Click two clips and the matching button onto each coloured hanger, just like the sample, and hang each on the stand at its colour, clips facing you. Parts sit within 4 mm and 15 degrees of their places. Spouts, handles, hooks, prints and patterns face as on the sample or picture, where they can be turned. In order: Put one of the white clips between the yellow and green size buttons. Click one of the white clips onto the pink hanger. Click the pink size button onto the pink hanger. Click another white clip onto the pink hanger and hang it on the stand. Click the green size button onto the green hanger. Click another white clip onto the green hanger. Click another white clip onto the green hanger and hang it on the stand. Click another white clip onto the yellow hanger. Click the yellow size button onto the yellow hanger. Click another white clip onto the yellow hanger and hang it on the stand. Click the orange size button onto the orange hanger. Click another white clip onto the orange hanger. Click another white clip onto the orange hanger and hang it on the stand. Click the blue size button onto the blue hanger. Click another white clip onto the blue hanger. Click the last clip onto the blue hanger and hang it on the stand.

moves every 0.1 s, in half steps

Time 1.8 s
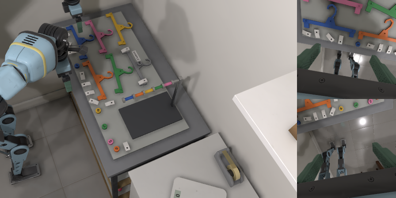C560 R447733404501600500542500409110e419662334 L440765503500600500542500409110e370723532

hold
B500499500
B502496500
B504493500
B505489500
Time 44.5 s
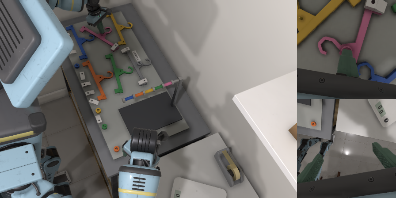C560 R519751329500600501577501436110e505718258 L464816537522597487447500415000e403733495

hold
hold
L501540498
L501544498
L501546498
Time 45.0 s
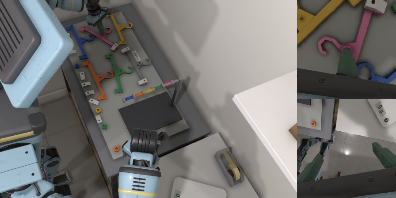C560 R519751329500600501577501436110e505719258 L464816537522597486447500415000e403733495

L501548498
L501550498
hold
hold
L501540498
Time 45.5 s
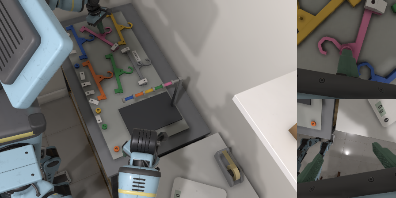C560 R519752329500600501577501436110e505719258 L464816537522597486447500415000e404733494

L499530497
L501514498
L502496497
L502486497
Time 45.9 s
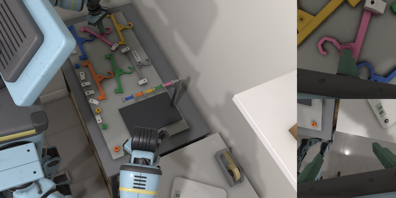C560 R519751331500600500577501436110e505719258 L465815537521597486446499416000e401732496

L501480498e491480506
hold
L498496499
hold
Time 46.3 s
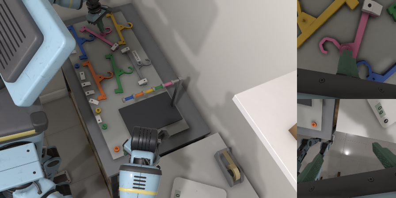C560 R519751330500600501577500436110e505719258 L465812537521597486447500415000e400729497

hold
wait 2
L498504499
L498506499
hold
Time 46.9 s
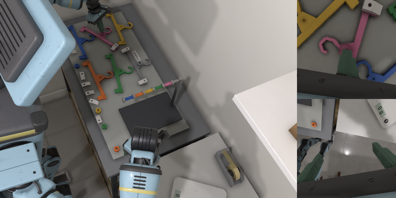C560 R519751330500600501577500436110e505718258 L464813537521597486447500415000e400729497

hold
hold
L507508497
L512512493
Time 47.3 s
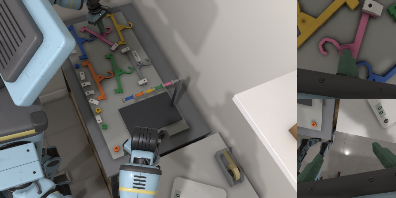C560 R519751330500600501577500436110e505719258 L465814536521597486447500415000e401730496

L510516492
L504518498
L500520500
L498520499
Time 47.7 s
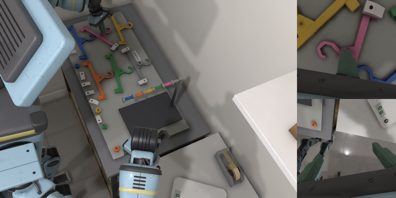C560 R519751330500600501577501436110e505718258 L466816536522597486447500415000e403731495

L498528499
L498534499
L498538499
L498542499
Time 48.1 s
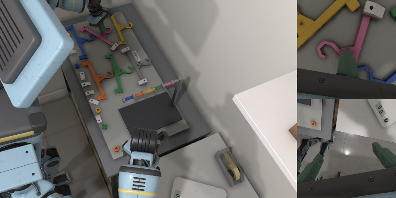C560 R519751330500600501577501436110e505718258 L467816536522597486447500415000e404732495

L497544498
hold
hold
L498526499
L498510499
